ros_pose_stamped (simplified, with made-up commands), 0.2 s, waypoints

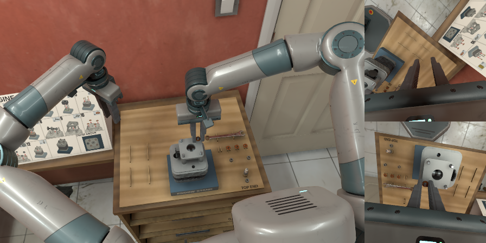R 493 69 228, 0 0 -100, 0 100 0, 17. L 585 348 284, 0 0 -100, 69 73 0, 32. Base. Camera -5 151 1017, 59 -4 -81, -12 -99 -4
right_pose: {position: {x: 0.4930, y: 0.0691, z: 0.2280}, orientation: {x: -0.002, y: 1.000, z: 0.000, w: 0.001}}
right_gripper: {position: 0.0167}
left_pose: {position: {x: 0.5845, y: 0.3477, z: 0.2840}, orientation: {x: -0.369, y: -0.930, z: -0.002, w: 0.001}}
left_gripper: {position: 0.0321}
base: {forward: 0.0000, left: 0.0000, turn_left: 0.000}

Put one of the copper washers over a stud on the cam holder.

right_pose: {position: {x: 0.4924, y: 0.0691, z: 0.2272}, orientation: {x: -0.002, y: 1.000, z: 0.000, w: 0.001}}
right_gripper: {position: 0.0267}
left_pose: {position: {x: 0.5848, y: 0.3478, z: 0.2839}, orientation: {x: -0.368, y: -0.930, z: -0.002, w: 0.001}}
base: {forward: 0.0000, left: -0.0001, turn_left: 0.000}
